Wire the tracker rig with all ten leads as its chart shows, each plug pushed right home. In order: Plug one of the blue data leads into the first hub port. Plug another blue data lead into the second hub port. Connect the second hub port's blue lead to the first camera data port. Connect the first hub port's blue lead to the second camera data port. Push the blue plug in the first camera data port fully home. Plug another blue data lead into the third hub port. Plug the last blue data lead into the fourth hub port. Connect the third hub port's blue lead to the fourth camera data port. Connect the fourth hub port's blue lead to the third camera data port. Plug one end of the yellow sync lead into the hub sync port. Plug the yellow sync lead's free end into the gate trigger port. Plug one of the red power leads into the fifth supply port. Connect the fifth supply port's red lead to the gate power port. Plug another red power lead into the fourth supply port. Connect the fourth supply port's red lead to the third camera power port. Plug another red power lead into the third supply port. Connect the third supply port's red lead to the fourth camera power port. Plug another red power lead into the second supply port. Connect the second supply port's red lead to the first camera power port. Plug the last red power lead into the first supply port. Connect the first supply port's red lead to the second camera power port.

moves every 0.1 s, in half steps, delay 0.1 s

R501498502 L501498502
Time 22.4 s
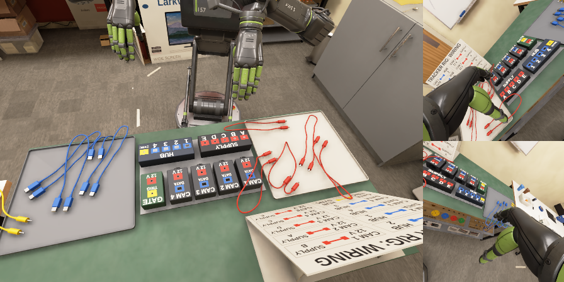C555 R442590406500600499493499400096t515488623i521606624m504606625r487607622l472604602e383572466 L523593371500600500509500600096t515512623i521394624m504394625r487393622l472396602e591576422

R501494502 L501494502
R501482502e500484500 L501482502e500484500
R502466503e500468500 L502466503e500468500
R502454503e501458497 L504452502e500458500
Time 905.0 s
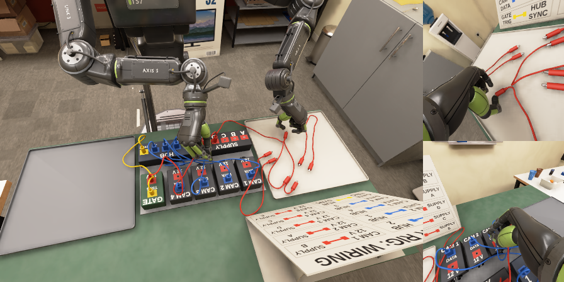C555 R504616320546583468445499416000t510545622i521550625m506544568r490542560l479540554e420580367 L579648365499600500407500537013t517473606i517433607m506456575r490460567l479461560e581566440

L494526499
L498516501
L498508501500500500500e497500492
L498504501
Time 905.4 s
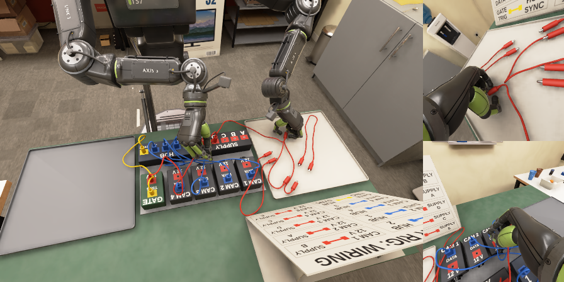C555 R504616320546583468445498416000t510545622i521550625m506544568r490542560l479540554e420580367 L579653365500600499407500538013t517473606i517433607m506456575r490460567l479461560e580568439

hold
hold
Rt501499500
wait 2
L498500501
L498502501
L497502502
Li500499501
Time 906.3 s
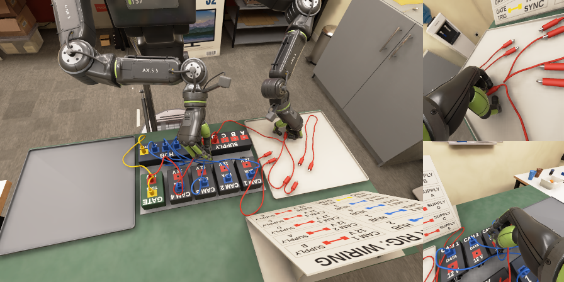C555 R504616320546583468445498416000t510545622i521549625m506544568r490542560l479540554e420580367 L579653365500600499407500538013t517473606i517433607m506456575r490460567l479461560e580568438

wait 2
Rt502500501 Lt500495501i500504501
hold
Lt500495500i500505500
Rt502500500 Li501505500
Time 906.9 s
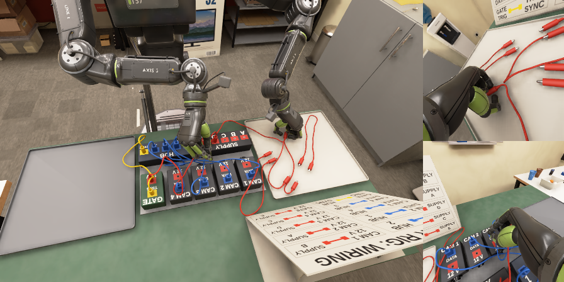C555 R504616320546583468445498416000t510545622i521549625m506544568r490542560l479540554e420580367 L579653365500600499407500538008t517469607i518436608m506456575r490460567l479461560e580568438

Li501505500
Lt500502500i500505500
Lt500504500i500505500
hold
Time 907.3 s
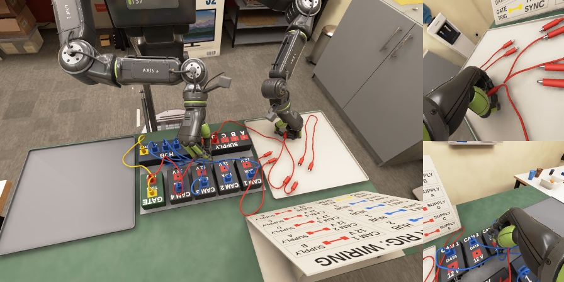C555 R504616320546583468445498416000t510545622i521550625m506544568r490542560l479540554e420580367 L579653365500600499407500538006t517469606i518440607m506456575r490460567l479461560e580568438

Li500505500
hold
Li500505500
Li500505500
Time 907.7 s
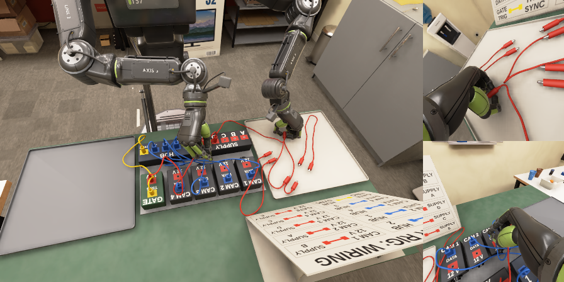C555 R504616320546583468445498416000t510545622i521550625m506544568r490542560l479540554e420580367 L579653365500600499407501537007t517472606i518443608m506456575r490460567l479461560e580568438

hold
Li500505500
Lt500498499i500501499m500500499r500500499
Lt501496499i501503498m500500497r500500497l500500498
